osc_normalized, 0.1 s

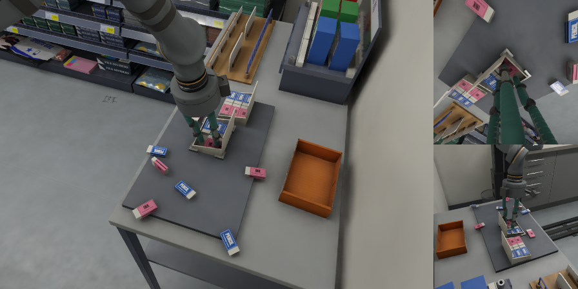R 600 -243 891, 15 -15 -98, -99 0 -15, 36. Camera 122 -396 1483, 60 17 -78, 31 -95 4

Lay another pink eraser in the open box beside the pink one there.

[0.000, -0.001, 0.000, 0.000, 0.000, 0.000, 0.31]
